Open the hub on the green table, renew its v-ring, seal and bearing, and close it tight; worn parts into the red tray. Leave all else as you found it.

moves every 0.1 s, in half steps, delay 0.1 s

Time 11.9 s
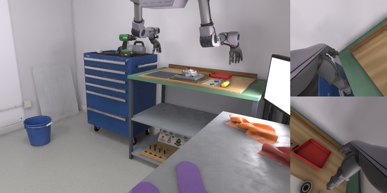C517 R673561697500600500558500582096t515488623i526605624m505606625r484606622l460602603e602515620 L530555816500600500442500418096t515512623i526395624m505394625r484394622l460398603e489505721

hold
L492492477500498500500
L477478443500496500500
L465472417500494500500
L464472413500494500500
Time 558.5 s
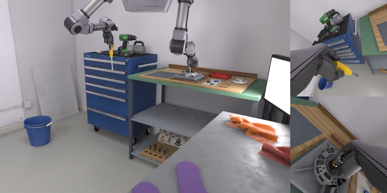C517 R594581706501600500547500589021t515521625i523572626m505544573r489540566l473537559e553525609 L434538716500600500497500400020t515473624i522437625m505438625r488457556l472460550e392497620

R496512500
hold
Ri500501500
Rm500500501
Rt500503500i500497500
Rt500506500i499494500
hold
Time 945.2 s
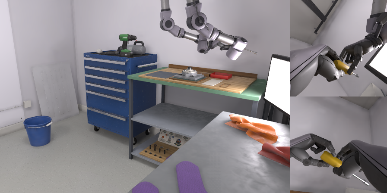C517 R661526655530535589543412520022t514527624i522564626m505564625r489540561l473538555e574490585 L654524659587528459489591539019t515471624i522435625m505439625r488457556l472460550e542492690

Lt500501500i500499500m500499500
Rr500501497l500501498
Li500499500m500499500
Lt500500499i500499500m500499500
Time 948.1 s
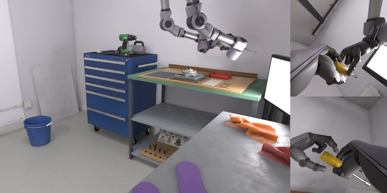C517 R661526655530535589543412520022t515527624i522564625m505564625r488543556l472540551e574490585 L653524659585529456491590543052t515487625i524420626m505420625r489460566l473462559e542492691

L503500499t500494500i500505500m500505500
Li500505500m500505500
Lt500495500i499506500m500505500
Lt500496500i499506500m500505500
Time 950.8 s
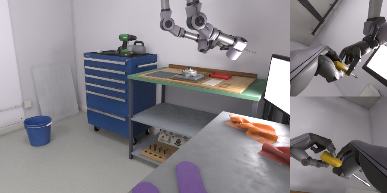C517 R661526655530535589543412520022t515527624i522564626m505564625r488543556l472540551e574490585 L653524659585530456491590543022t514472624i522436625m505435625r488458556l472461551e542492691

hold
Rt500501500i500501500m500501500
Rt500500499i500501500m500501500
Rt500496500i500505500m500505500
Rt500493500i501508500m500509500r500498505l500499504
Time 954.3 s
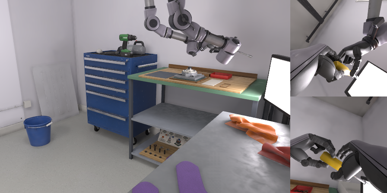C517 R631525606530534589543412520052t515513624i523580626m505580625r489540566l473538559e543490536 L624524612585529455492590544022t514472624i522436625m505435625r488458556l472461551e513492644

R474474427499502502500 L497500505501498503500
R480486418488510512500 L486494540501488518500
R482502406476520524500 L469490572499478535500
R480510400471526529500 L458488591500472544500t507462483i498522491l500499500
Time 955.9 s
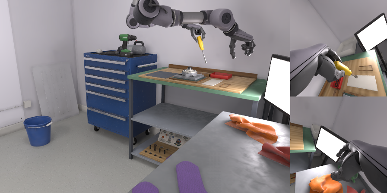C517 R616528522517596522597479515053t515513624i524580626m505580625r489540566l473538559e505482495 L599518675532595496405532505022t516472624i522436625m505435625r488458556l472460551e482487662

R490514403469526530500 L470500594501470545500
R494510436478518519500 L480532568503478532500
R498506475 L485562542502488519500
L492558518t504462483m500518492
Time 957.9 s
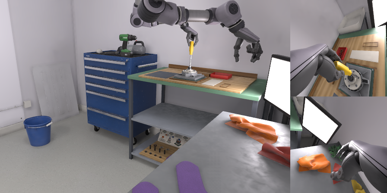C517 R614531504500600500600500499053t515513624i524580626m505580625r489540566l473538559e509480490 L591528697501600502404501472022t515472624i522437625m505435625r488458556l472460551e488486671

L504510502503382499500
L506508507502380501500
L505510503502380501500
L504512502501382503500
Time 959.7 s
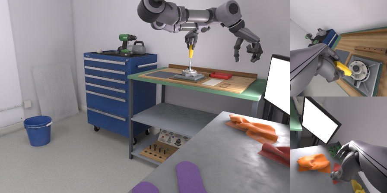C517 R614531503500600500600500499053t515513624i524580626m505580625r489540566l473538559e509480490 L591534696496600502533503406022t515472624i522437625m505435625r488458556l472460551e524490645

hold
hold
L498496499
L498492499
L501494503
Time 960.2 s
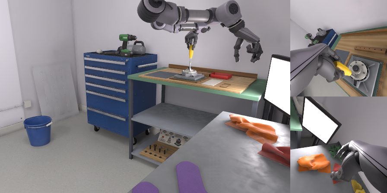C517 R614531503500600500600500499053t515513624i524580626m505580625r489540566l473538559e509480490 L591535696496600502533503406022t515472624i522437625m505435625r488458556l472460551e524490644

L502498505
hold
hold
hold
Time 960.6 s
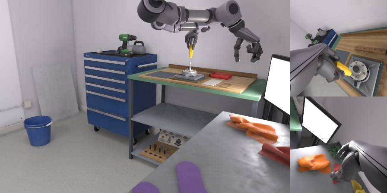C517 R614531503500600500600500499053t515513624i524580626m505580625r489540566l473538559e509480490 L591534697496600502533503406022t515472624i522437625m505435625r488458556l472460551e524490645

L469502523491498482500
L444506540481498469500
L453508531484500477500
L485508509493504490500
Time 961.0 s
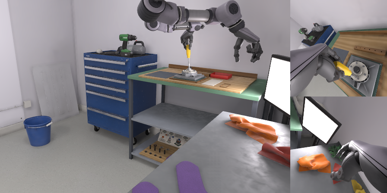C517 R614531504500600500600500499053t515513624i524580626m505580625r489540566l473538559e509480490 L584535702509599494533491406022t515472624i522437625m505435625r488458556l472460551e514492651

L503506497500514496500
L502502496503526497500
L502504496505532498500
L504504495505532498500
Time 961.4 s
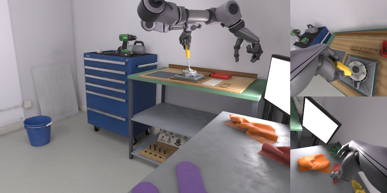C517 R614531503500600500600500499053t515513624i524580626m505580625r489540566l473538559e509480490 L585536701512599492520490403022t515472624i522437625m505435625r488458556l472460551e507492653

L504504495505532498500
L503504495506540496500
L500506496508568493500
L497506497512590492500
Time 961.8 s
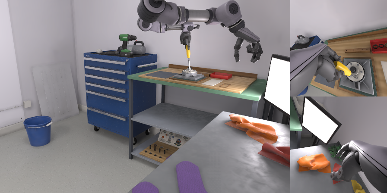C517 R614531503500600500600500499053t515513624i524580626m505580625r489540566l473538559e509480490 L586535701512599494492495400022t515472624i522437625m505435625r488458556l472460551e501492652

L495506497510566493500
hold
hold
L499504497500500500500
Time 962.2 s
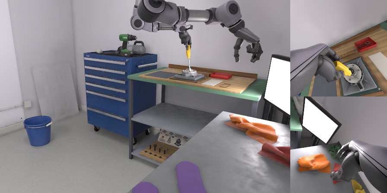C517 R614531503500600500600500499053t515513624i524580626m505580625r489540566l473538559e509480490 L586535701514599494456501410021t515472624i522437625m505435625r488458556l472460551e489490658

hold
L500506500500506500500
L500506500506542496500
L498506499511574494500
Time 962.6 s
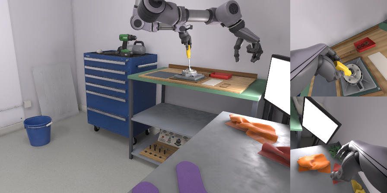C517 R614531503500600500600500499053t515513624i524580626m505580625r489540566l473538559e509480490 L586535700514599494451501413021t515472624i522437625m505435625r488458556l472460551e489490658

L495506497509558495500
hold
hold
hold
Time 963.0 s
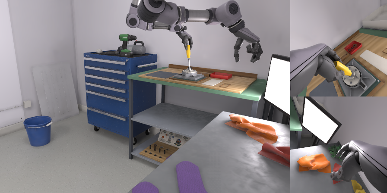C517 R614531503500600500600500499053t515513624i524580626m505580625r489540566l473538559e509480490 L586535700514599494426507433021t514472624i522437625m505435625r488458556l472460551e481486666

L498506499506542496500
L498506499510578492500
L494504504508558493500
L499504502503522497500
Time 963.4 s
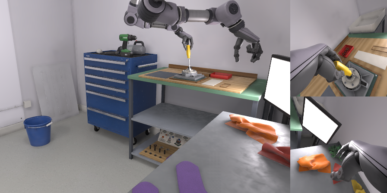C517 R614531504500600500600500499053t515513624i524580626m505580625r489540566l473538559e509480490 L585536700516599494408512462022t514472624i522437625m505435625r488458556l472460551e477482674

hold
L500502500
L498502499501506498500
L498502499504536495500
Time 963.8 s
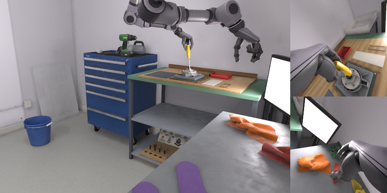C517 R614531503500600500600500499053t515513624i524580626m505580625r489540566l473538559e509480490 L585536700516599494407513466022t514472624i522437625m505435625r488458556l472460551e476480677

L500502500510568493500
L501498503510560493500
L502496501504530495500
hold
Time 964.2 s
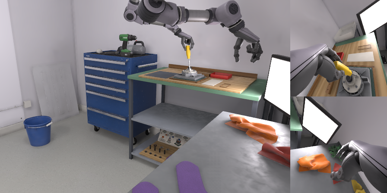C517 R614531503500600500600500499053t515513624i524580626m505580625r489540566l473538559e509480490 L585536700517598493401517502022t516472624i522436625m505435625r488458556l472460551e476475687

hold
L513496495506500507500
L526496488511500514500
L534496478514500517500
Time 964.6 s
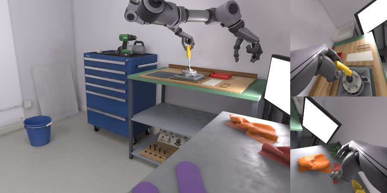C517 R614531503500600500600500499053t515513624i524580626m505580625r489540566l473538559e509480490 L587536699513599496401513504022t516472624i522436625m505435625r488458556l472460551e477475687

L529498480513500519500
L519500487
hold
hold
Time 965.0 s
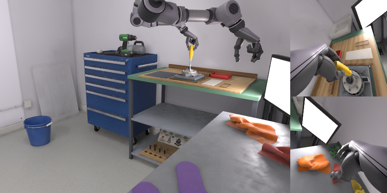C517 R614530503500600500600500499053t515513624i524580626m505580625r489540566l473538559e509480490 L591536696503600503400503504022t515472624i522436625m505435625r488458556l472460551e487483678

hold
L500498500500530500500
L497498501500554500500
L500498504501542498500
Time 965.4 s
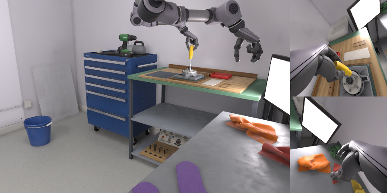C517 R614531503500600500600500499053t515513624i524580626m505580625r489540566l473538559e509480490 L591536696503600502402502518022t516472624i522436625m505435625r488458556l472460551e488482680

Lt502463484i498523491m500518491
hold
hold
L500498500500520500500
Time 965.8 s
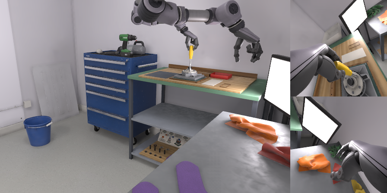C517 R614531503500600500600500499053t515513624i524580626m505580625r489540566l473538559e509480490 L591536696504600502404503529021t518473624i522436626m505436625r488458556l472460551e489480685

L500498500500534500500
L501498503500526500500
hold
Lt498462483
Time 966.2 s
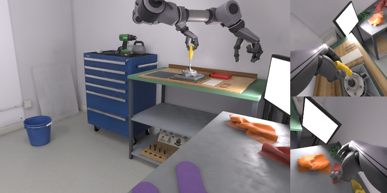C517 R614531503500600500600500499053t515513624i524580626m505580625r489540566l473538559e509480490 L591536696504600502410503544021t519473624i522436626m505437625r488458556l472460551e491478688

hold
L500498500500504500500
L500498500500516500500
L500498500501526498500
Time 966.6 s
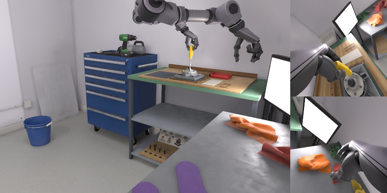C517 R614531503500600500600500499053t515513624i524580626m505580625r489540566l473538559e509480490 L591536696504600501411503546021t518473624i522436626m505437625r488458556l472460551e491478688

L500498500499520497500
L500498500t497463483
hold
Li499517493m500519491
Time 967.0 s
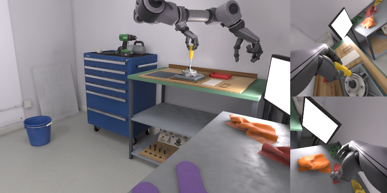C517 R614531503500600500600500499053t515513624i524580626m505580625r489540566l473538559e509480490 L591536696505600501416504555018t513471624i521441624m505435625r488458556l472460551e493477691

L502498501502496501500
L502500501502468501500
L500500500500444500500t504465484i499515493m500520490
L498498499500456500500
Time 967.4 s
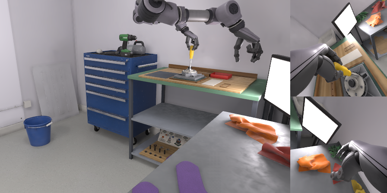C517 R614531503500600500600500499053t515513624i524580626m505580625r489540566l473538559e509480490 L591536696504600502409503541017t510471623i521442624m505435625r488458556l472460551e491478689

hold
Lt508464484i499513494
hold
hold
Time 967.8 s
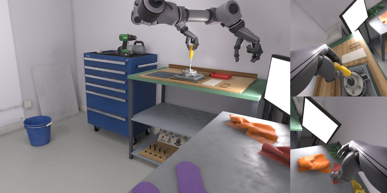C517 R614531503500600500600500499053t515513624i524580626m505580625r489540566l473538559e509480490 L591536696504600502404503529017t511471623i521443624m505435625r488458556l472460551e489480685

hold
hold
L500502500
Lt508464484
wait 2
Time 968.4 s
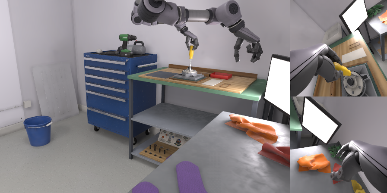C517 R614531503500600500600500499053t515513624i524580626m505580625r489540566l473538559e509480490 L591536696504600502404503529017t511471624i521442624m505435625r488458556l472460551e489480685

L498498499500494500500
L500498500500490500500
L500498500500502500500t508464484
L500498500500514500500
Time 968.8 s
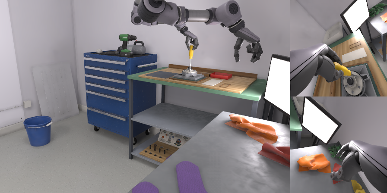C517 R614531503500600500600500499053t515513624i524580626m505580625r489540566l473538559e509480490 L591536696504600502403503525017t512471624i521442624m505435625r488458556l472460551e488480684

L500496500500508500500
L500496500500498500500
hold
hold
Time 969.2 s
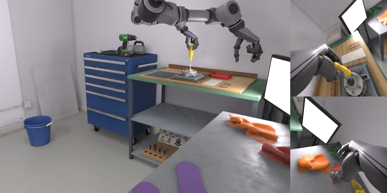C517 R614531503500600500600500499053t515513624i524580626m505580625r489540566l473538559e509480490 L591535696504600502405503530018t514471624i521442624m505435625r488458556l472460551e488480685

hold
hold
L500496500
L500494500
hold
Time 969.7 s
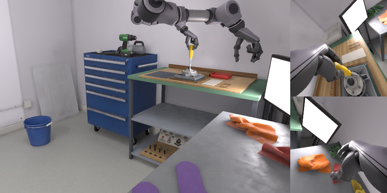C517 R614531503500600500600500499053t515513624i524580626m505580625r489540566l473538559e509480490 L591535696504600502404503529018t514471624i521442624m505435625r488458556l472460551e488480685

hold
L500498500
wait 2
R498486537500490500500 L500482500
R497470573500480500500 L500462500
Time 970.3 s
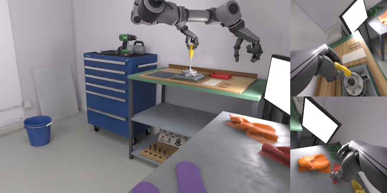C517 R614531503500600500600500499053t515513624i524580626m505580625r489540566l473538559e509480490 L591535696504600502404503529018t514471624i521441624m505435625r488458556l472460551e488479686

R497464591502476501500 L501452503
R497464587500476500500 L502454501499496502500
R496464589500476500500 L502454501497478501500
R497466591500476500500 L501452503497458503500
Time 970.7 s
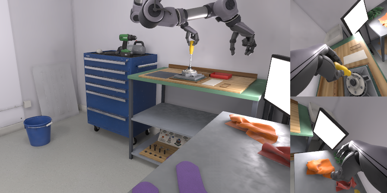C517 R613524520501600500599499515053t515513624i523580626m505580625r489540566l473538559e510487505 L591526696504600502404503528018t514471624i521441624m505435625r488458556l472460551e487476690

R497466587502478501500 L500454500496442505500
R498466581501478503500 L500456500496438505500
R498478552 L500472500497458501500
R500492520500494500500 L499488502500482500500t507464483i499514495m500521489
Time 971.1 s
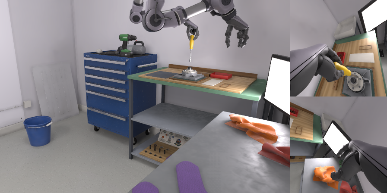C517 R612516539500600500595500532053t515513624i524580626m505580625r489540566l473538559e513492529 L591516696501600500400501491018t514471624i521441624m505435625r488458556l472460551e486478686

L498500499
hold
B501501500
Lt503465484i499516493 B505506500
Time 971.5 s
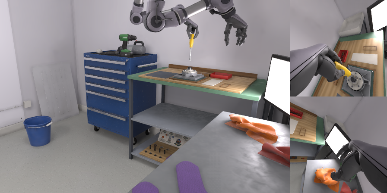C517 R612515541500600500594500534053t515513624i524580626m505580625r489540566l473538559e514492532 L591515696501600500401501483017t517470624i522440625m505436624r488458556l472460551e486480684

B513515500
R503500503 B522525500
B530535500
B536541499
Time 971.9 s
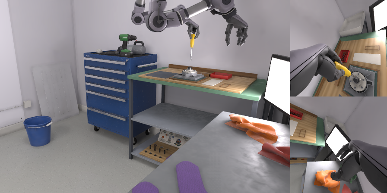C517 R616516547500600500594500534053t515513624i524580626m505580625r489540566l473538559e518492538 L595515703501600500401500483017t517470624i522441624m505436624r488458556l472460551e490480691

B540546499
B541547499
B540546500
Lt502465484i499515494 B538543500
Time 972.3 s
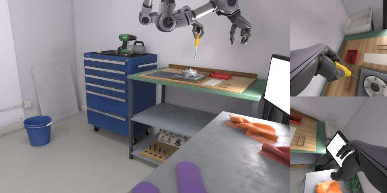C517 R629515569500600500594500534053t515513624i524580626m505580625r489540566l473538559e531492560 L608515724501600500401501483017t517470624i522441624m505436624r488458556l472460551e504480712

B533538500
B526530499
B517520499
B507508500
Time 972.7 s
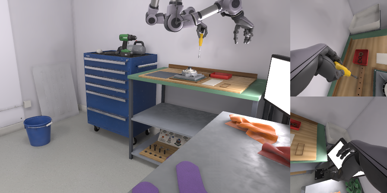C517 R641515587500600500594500534053t515513624i524580626m505580625r489540566l473538559e542492579 L620515743501600500401501483017t516470624i522441624m505435624r488458556l472460551e515480731

hold
hold
hold
hold
